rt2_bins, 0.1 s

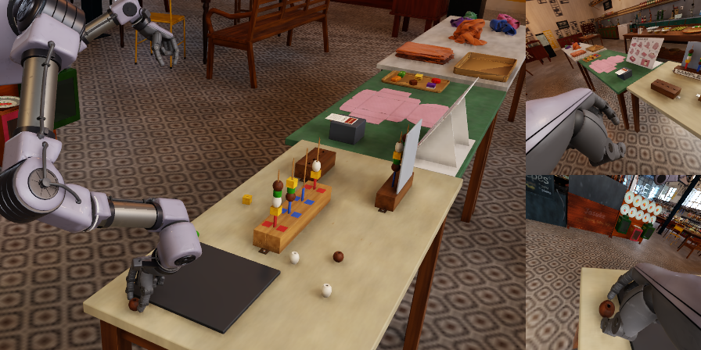R 135 -364 22, -24 0 -97, 5 100 -2, 19, tips 15 23 125, 23 70 126, 5 43 74, -11 40 66, -27 38 59. L 549 400 333, 4 -37 -93, -97 -23 6, 18, tips 15 -24 124, 22 -69 126, 5 -44 74, -11 -40 66, -27 -38 59. Base. Camera -239 -1398 857, 50 75 -43, 85 -53 6

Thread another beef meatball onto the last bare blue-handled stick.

0 128 128 128 128 128 128 220 128 130 128 128 125 128 128 128 128 128 128 128 128 128 128 128 128 128 128 128 128 208 128 128 128 128 128 128 128 128 128 128 128 128 128 128 128 128 128 128
